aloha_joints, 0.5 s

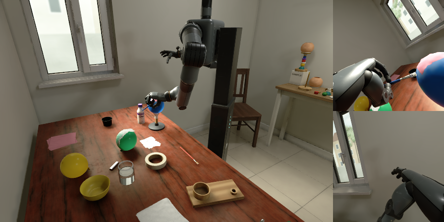R joints -22 32 -1 130 4 -30 78, 533 -317 402, 67 48 -56, 72 -61 34, 96, tips 17 -36 107, 32 130 106, 6 131 107, -20 131 104. L joints -47 70 -38 121 -80 -66 143, 269 325 216, 56 13 -82, -74 -35 -57, 0, tips 17 -37 107, 24 -52 109, 6 -45 63, -14 -43 56. Torso joints 829. Base. Camera -357 1213 648, 45 -80 -40, -87 -49 -1
[-0.826, 1.220, -0.668, 2.104, -1.398, -1.156, 2.501, 0.00, 0.017, -0.037, 0.107, 0.024, -0.052, 0.109, 0.006, -0.045, 0.063, -0.014, -0.043, 0.056, -0.381, 0.554, -0.011, 2.261, 0.070, -0.527, 1.367, 1.00, 0.017, -0.036, 0.107, 0.032, 0.130, 0.106, 0.006, 0.131, 0.107, -0.020, 0.131, 0.104, 0.829, 0.000, 0.000, 0.000]

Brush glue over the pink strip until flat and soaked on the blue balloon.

[-0.754, 0.963, -0.812, 2.257, -1.501, -1.398, 1.657, 0.00, 0.018, -0.040, 0.106, 0.024, -0.048, 0.106, 0.006, -0.045, 0.063, -0.014, -0.043, 0.057, -0.380, 0.553, -0.012, 2.259, 0.068, -0.527, 1.366, 1.00, 0.016, -0.037, 0.105, 0.032, 0.129, 0.107, 0.006, 0.131, 0.107, -0.020, 0.131, 0.104, 0.829, 0.000, 0.000, 0.000]
